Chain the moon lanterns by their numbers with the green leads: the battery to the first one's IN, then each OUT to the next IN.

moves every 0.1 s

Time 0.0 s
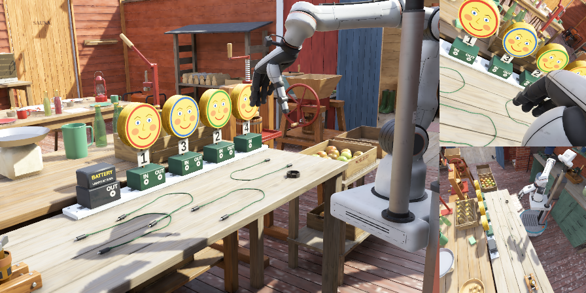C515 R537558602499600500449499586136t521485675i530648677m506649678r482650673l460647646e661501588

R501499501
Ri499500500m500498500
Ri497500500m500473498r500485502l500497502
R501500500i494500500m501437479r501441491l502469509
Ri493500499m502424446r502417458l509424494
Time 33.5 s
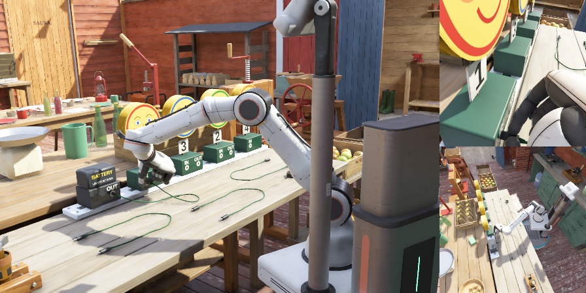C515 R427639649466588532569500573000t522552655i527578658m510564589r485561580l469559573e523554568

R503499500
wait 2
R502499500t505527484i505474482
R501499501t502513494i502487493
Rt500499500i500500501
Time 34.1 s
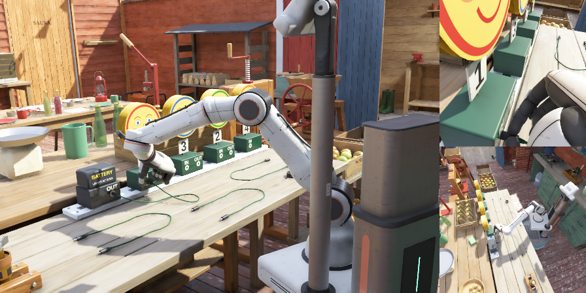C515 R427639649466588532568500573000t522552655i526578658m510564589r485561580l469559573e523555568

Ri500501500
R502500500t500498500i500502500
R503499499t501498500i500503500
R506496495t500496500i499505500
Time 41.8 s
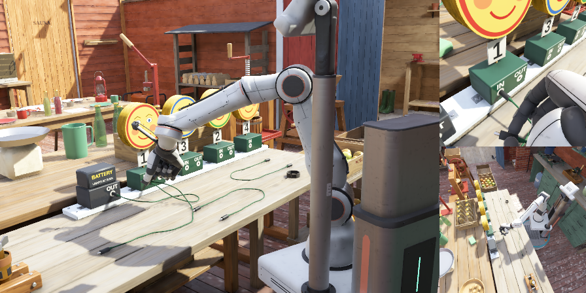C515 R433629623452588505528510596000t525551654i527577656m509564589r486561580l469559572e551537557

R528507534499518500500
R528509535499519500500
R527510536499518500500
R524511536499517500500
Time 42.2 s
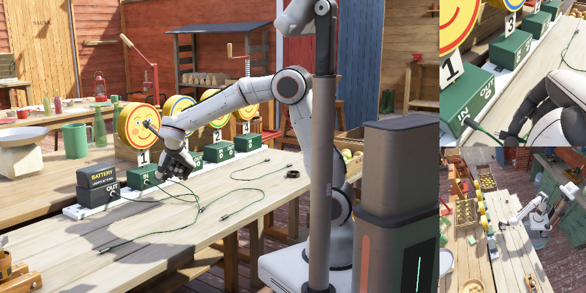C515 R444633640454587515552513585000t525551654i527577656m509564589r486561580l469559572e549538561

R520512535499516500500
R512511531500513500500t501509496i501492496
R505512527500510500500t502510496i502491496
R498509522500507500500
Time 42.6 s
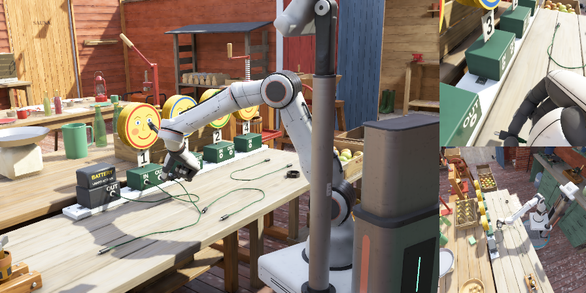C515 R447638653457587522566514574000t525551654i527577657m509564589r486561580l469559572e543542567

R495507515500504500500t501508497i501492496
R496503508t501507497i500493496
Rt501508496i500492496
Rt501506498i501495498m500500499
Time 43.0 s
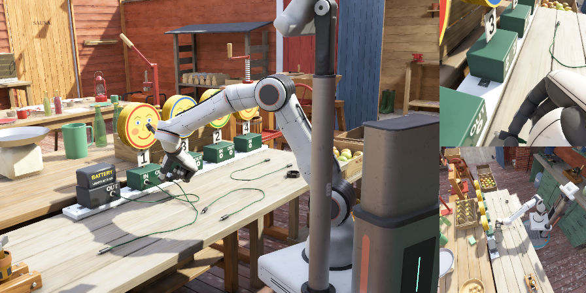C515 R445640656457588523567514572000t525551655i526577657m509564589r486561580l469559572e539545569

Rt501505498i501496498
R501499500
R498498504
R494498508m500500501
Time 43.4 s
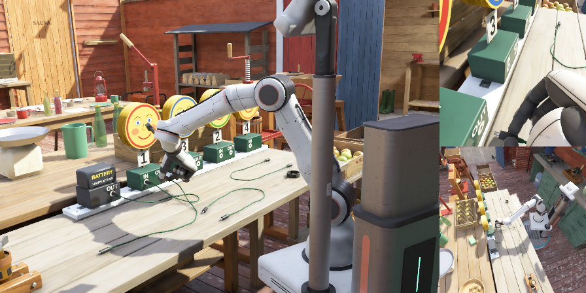C515 R444639658457587523567514573000t525550655i526578657m509564588r486561580l469559572e538545570

R493498509
R494499507
R496498505
R497499503
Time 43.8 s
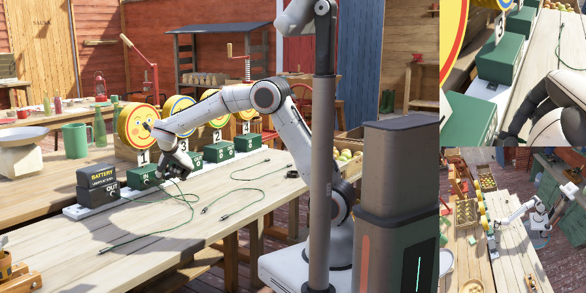C515 R442639660457588523567514573000t525550655i526578657m509564589r486561580l469559572e535547572

R498499502
R499499502
R500498501
hold
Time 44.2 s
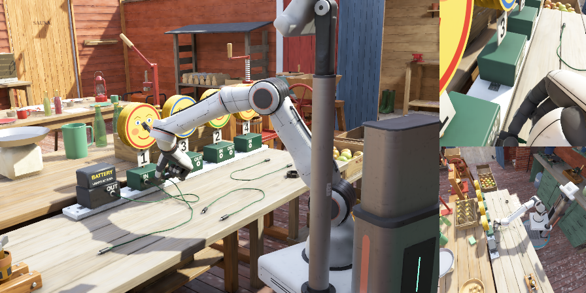C515 R441639661457588523567514573000t525550655i526578657m509564589r486561580l469559572e534548572

hold
hold
R500499500t501506498i501494497m500500501
Rt502510495i502490494m500500502r500499501l501499501
R499499501t503515493i503485492m500500501
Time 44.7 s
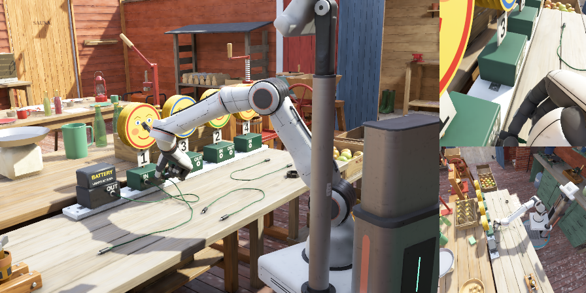C515 R440639661457587523567514573000t525551654i527577657m509564591r486560580l469559573e534548572

R498498502t503518491i503483490
R497498503t503521489i503480487m500500499r499501499l500501500
R496498502500500500500t504523487i502477484l500501499
R496498503t505526486i504475483m500500499
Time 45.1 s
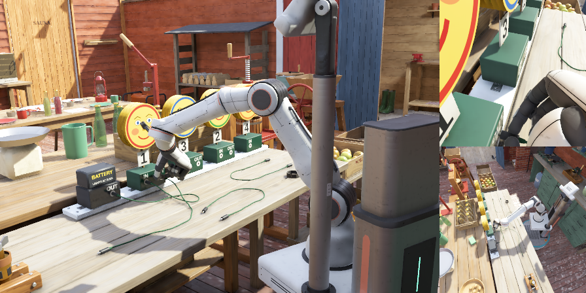C515 R439639662458588523568514572000t524552654i526577657m509564590r485561580l469559573e533548573

R496499504t506528484i506473481
R495498504
R496498503
R495498504
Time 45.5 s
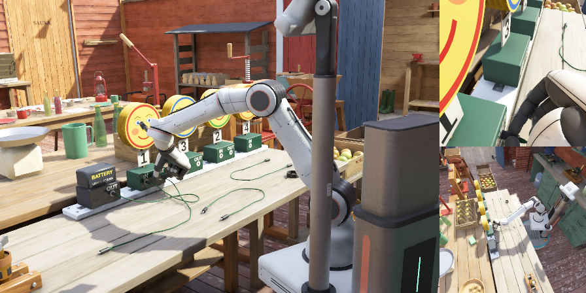C515 R439639662458588523568514572000t524552654i526578657m509564590r485561580l469559572e532549573

R494498505
hold
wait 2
R498498502
R501499500
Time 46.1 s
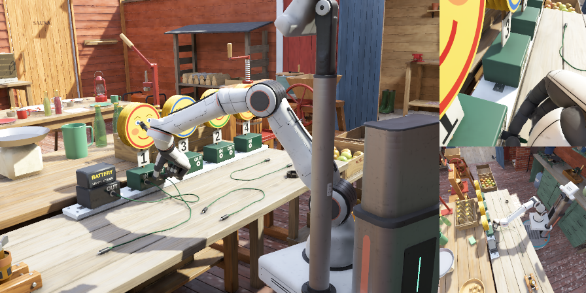C515 R438639663457588523568514572000t523552654i526578657m509564590r485561580l469559572e532549573

R502499499
R503499499
Rt505528484
hold
Rt505526485i506474482m500501499r500501499
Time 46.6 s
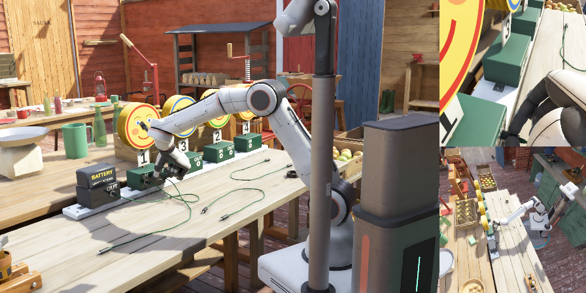C515 R439639663457588523567514573000t524552654i526577657m509564589r485561580l469559572e533549573

Rt504523487i505477485m500501498r500501498l500501498
Rt502516492i503484491r500501498
Rt501506497i501494497m500499500r499500500l501500500
R500499501t499500500i498500500m500499502r500499502l500499502
Rt499499500i496501500
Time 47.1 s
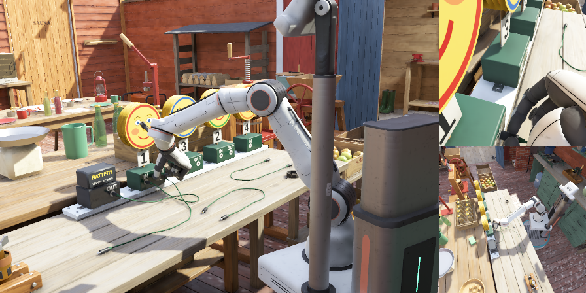C515 R439639663457588523568514572000t523551655i527578657m509564589r485561579l468560572e533549573

Rt500498500i499502500m500500501
R501499499t501497500i500502500l501500500
R502499498t501494500i499507499m500499502r500499502l501499501
R505496494t501489500i498514498m500499508l501499502
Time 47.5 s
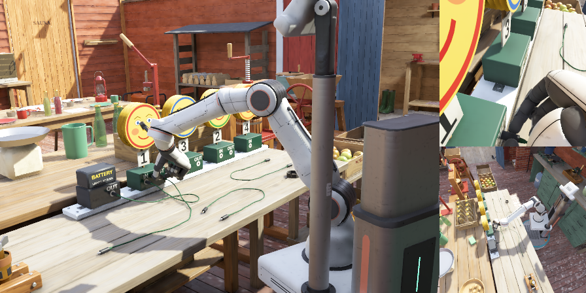C515 R439639662458588523568514572004t524547655i526582657m509563590r486560581l468559573e533549573

R508492489t500487502i498516499m500499508r500498509l501498504
R509488483500497500500t500493500i499509500m499500509r500498508l501497508
R508487476500494499500m499500508r500499504l501499505
R504486468501490499500t500501499r500500503l500500504
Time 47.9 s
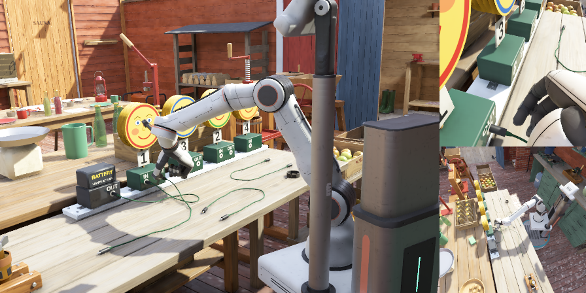C515 R442636657457588522565514574021t524537655i524596656m509562600r486558589l469556580e539544569

R499486462501488499500m500500503r500500503l501500502
R494488456500486499500m500500502l501500502
R490489453500483499500r500500503l501500502
R488491452501482500500r500499502l500500502
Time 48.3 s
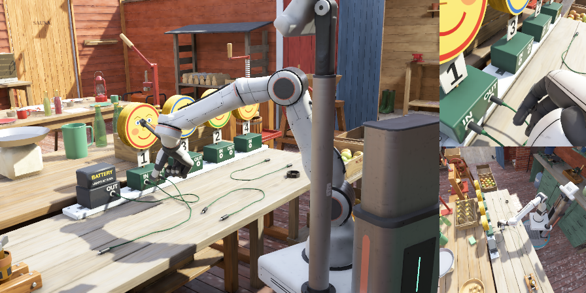C515 R440630637454588513547511588020t524537655i524596656m509562605r486558592l470556583e548539561

R487493452501482500500l500499502
R487495453500481499500
R487495455500481499500
R487496455501481500500
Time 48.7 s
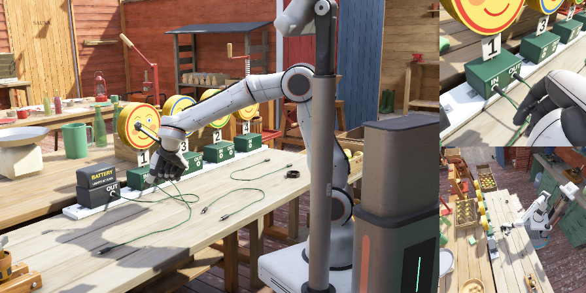C515 R435628618453588504525509596020t524537655i524596656m509562605r486557594l469555585e555536555

R487498456501482501500
R487499456500481501500
R487499457500481500500
R487500458501481500500
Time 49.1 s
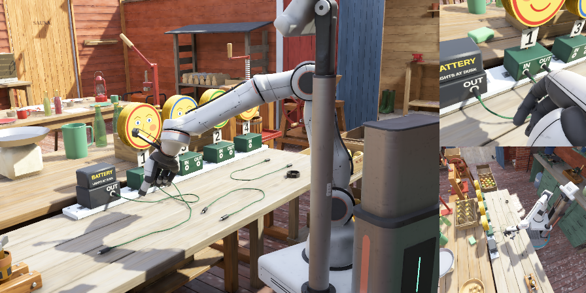C515 R429628595454588492494506600020t524537655i524596656m509562605r486557594l469555585e560535552

R486500457501481501500
R486502456500481501500
R486503456500481501500
R486505455500481501500
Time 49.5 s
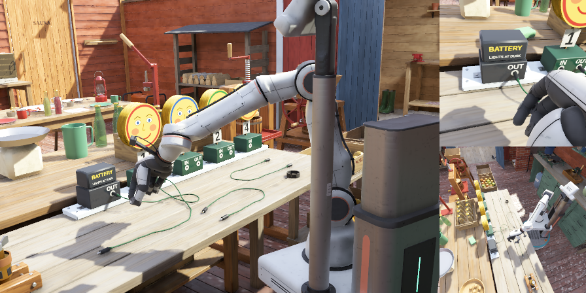C515 R424629576457589482467504594020t524537655i524596656m509562605r486557594l469555585e561534550

R485507454501481501500
R485509454501482501500
R485511454500482501500
R486513456500483501500
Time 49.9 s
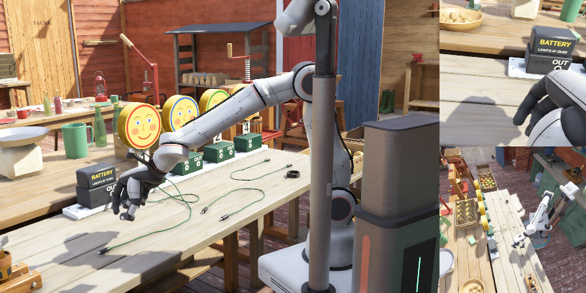C515 R419632557462589474446502584020t524537655i524596656m509562605r486557594l469555585e558535549

R487516462500485502500
R490519470499488502500
R493520477499490501500
R496519487499493501500
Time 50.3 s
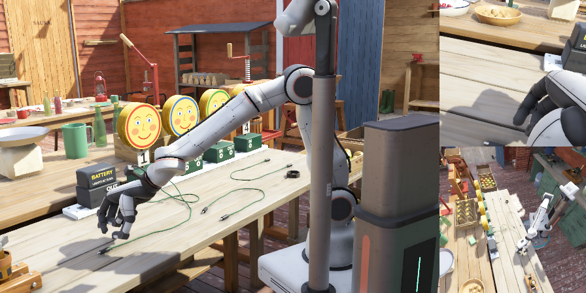C515 R414640541467589467430500571020t524537655i524596656m509562605r486557594l469555585e552537547

R498517494499496501500
R499509499
R500503500
hold
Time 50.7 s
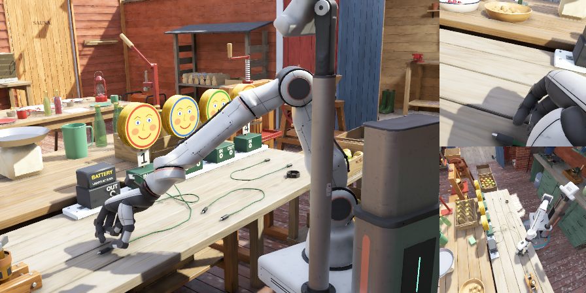C515 R413646538469588465426500567020t524537655i524596656m509562605r486557594l469555585e549538547

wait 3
R501499501
R501499502
hold
hold
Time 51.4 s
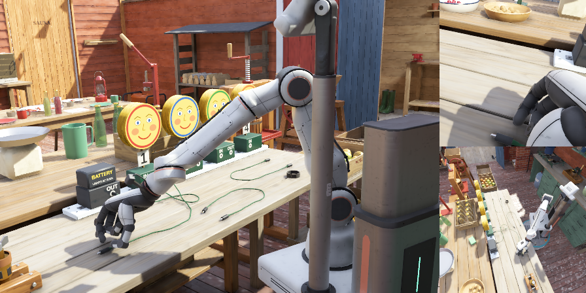C515 R413646538468588465426500567020t524537655i524596656m509562605r486557594l469555585e549538547

hold
R497503499t501505500i501495500
R495508498
R497510498i500495500
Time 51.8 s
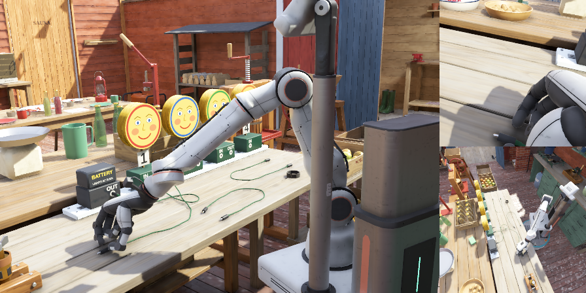C515 R412648538469588465426500567014t524542655i525592656m509562605r486557594l469555585e547538547

R500508499i500495500
R501506500t500501500i500495500
R501505500t500502500i501495500
Rt500503500i501495500
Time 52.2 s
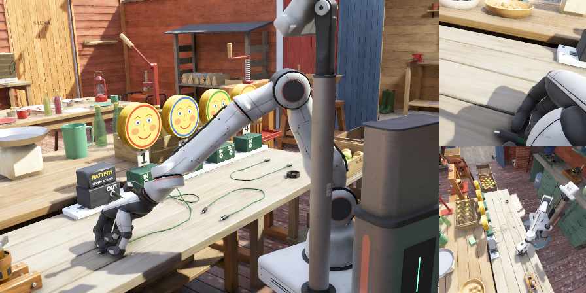C515 R412651538468588465426500567010t525543655i525587656m509562605r486557594l469555585e545539547

R501502500t499503500i500495500
Rt500504500i500495500
Ri500495500
Rt499504500i500495500
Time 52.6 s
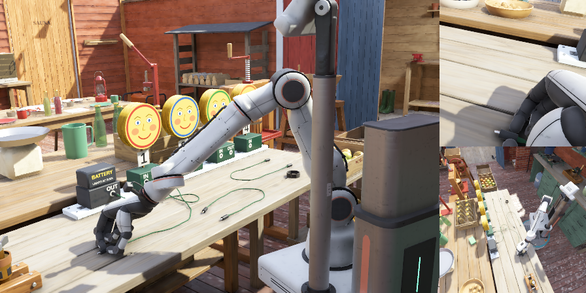C515 R412651538468588465426500567003t525547654i526581656m509562605r486557594l469555585e545539547

Rt499504500i500496500
Rt499504500i500495500
Rt499500500i500499500
Rt500503498i501496497m500500497r500501497l501501498
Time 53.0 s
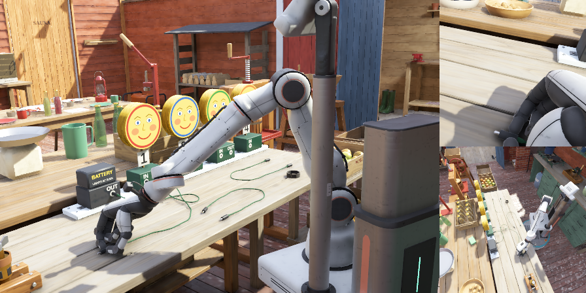C515 R412651538468588465426500567000t525549654i526579657m509562605r486557594l469555585e545539547

Rt501507497i502493496m500499495r500500496l501501496
Rt501508497i502492496r500500496
Rt500509497i501492496m500500495r500500496l501501496
R501500501m500500495r500500496l501501497
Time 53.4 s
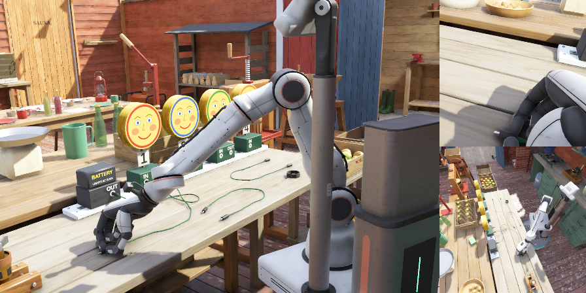C515 R412651538468588465426500567000t525550654i527577656m509561599r486557588l470557580e545539547

R501494502m500500496r500501496l501501497
R503486504m500500496r500501496l500501497
R506479510500502500500t501507497i501493497m500500496r500501496l500501497
R511477516500504500500t501504499i501496499m500500496r500501496l500501497
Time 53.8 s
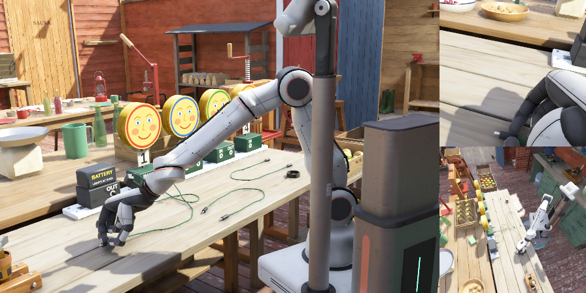C515 R413645541468588466428500569000t524551654i526577656m509561593r486558583l470558575e549538547

R516478524500506500500t501503499i501497499m500501496r499501496l500501497
R520479531501507500500t501504498i501496498r499501497l500501497
R524482538500509500500t501505498i501495498m500502498r499502498
R527484543500510499500t501506497i501494497l500500499
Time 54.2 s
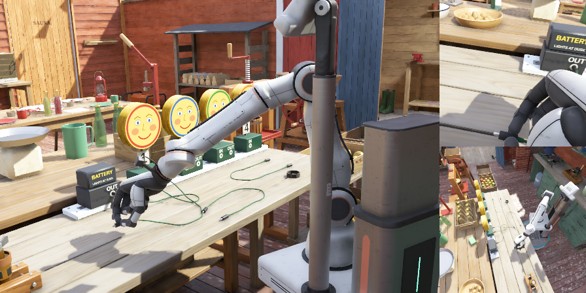C515 R422636556463588470436500577000t525550654i527578657m509563589r486560580l469560572e559535549

R529486546500511499500t501507497i501493496r500502499
R529488546501511500500t501508497i501492496
R529490546501511500500t501509496
R529492546500512499500i501492496
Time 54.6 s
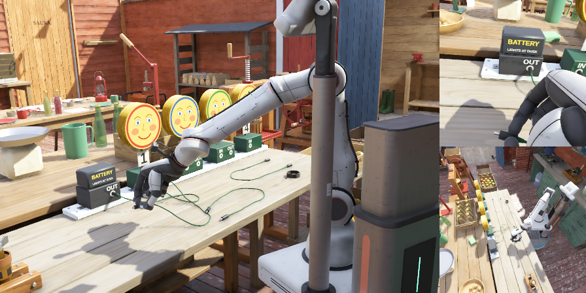C515 R433632576459588476450500586000t525551654i526577656m509564589r486561579l469559572e571533550

R530493547500512499500t502510496i502491496
R529494546501512499500
R529494547501513499500
R529495547501513499500
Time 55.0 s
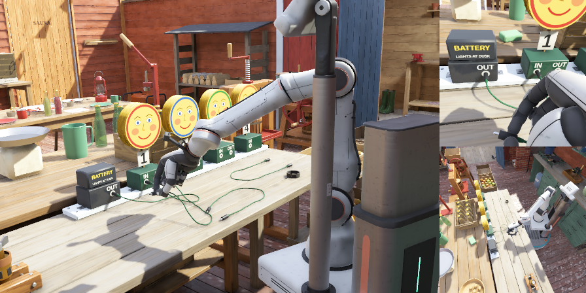C515 R444629597456588483466501594000t525551654i527577657m509564589r486561579l469559572e577533549

R530496547501513499500
R530497547501513500500
R529496547501513500500
R529497547501514499500
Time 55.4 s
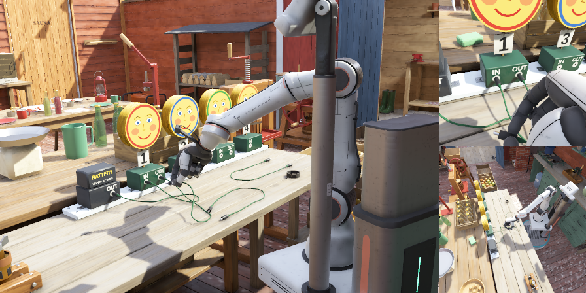C515 R456628618453588491484501599000t525551654i527577657m509564589r486561579l469559572e580533548

R529498548501514499500
R529499547501514499500
R530499548501514499500
R529500547501514500500
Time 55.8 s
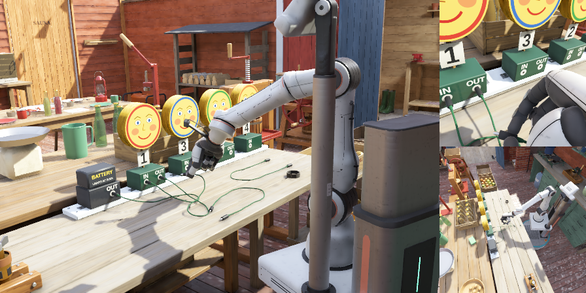C515 R468628639453588500503501600000t525551654i527577657m509564589r486561579l469559572e578533549

R529501546501514500500
R529501546501514499500
R529501547501513499500
R529502548502513499500
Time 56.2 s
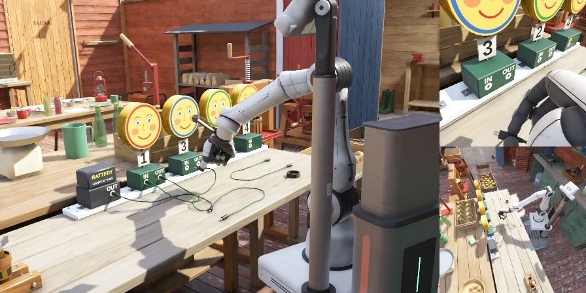C515 R478628657454588508520501598000t525551654i527577657m509564589r486561579l469559572e573533553

R528503547502514499500
R529503547501514499500
R529504547501513500500
R528505547501513500500
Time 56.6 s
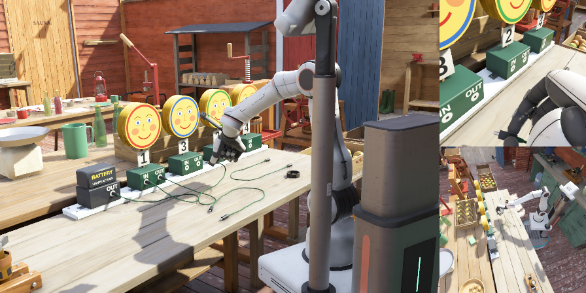C515 R491630681456588518540501592000t525551654i527577657m509564589r486561579l469559572e568534561

R528505547501512499500
R527506547502512499500
R526507547502512500500
R525508548501512500500
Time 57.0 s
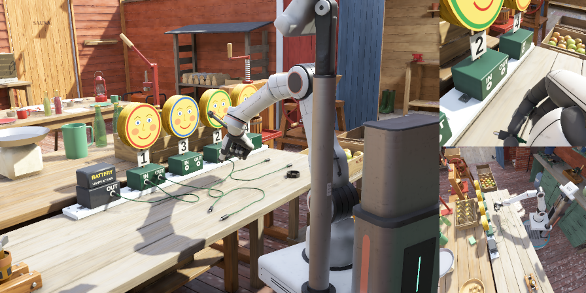C515 R502633702460588525555501584000t525551654i527577657m509564589r486561579l469559572e562538573

R522507546501511499500
R518508543501510499500
R512508538502508500500
R507508533502507500500
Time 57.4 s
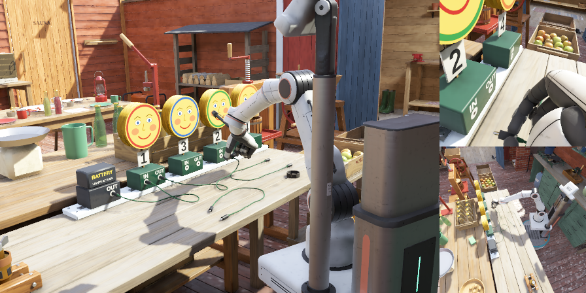C515 R508637718464589529564501577000t525551654i527577657m509564589r486561579l469559572e558544586

R500507526502505499500
R494506519501504499500
R495504510
Rt502509496i500492496
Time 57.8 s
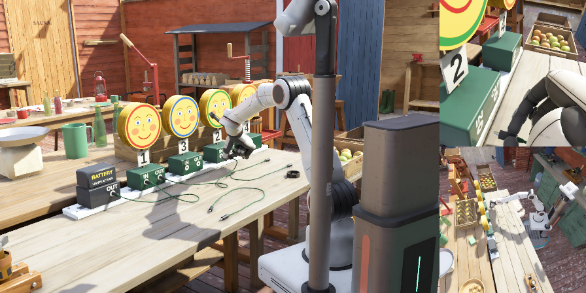C515 R507640727466589531568500573000t525551654i527577657m509564589r486561579l469559572e554549594

R500499499t503510496i501491495
Rt502507497i500494497
Rt501505498i501496498
hold
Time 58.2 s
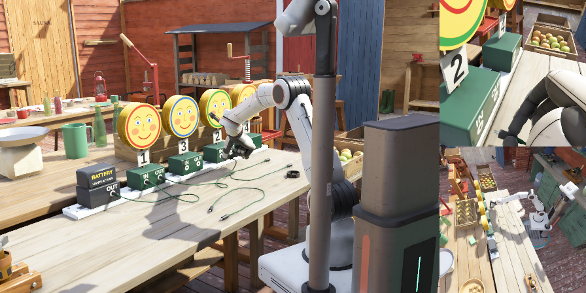C515 R506639727466589532568500573000t526551654i526578657m509564589r486561579l469559572e554549594

Ri501496498
R500499498
hold
R501499499
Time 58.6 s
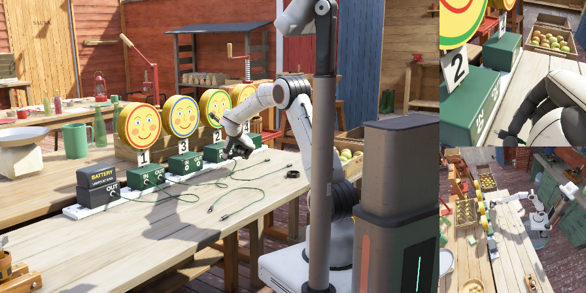C515 R506639726466588532568500573000t526551654i526578657m509564589r486561579l469559572e554549593

hold
hold
R497498504500497500500
R494498509500495500500
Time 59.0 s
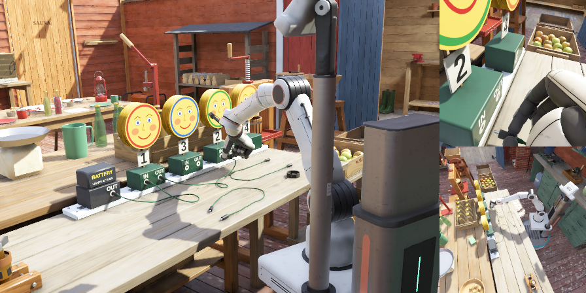C515 R505639728465589531566500575000t526551654i526578657m509564589r486561579l469559572e554549594

R494498509
R495498506
R496499503t500504498
R497499502
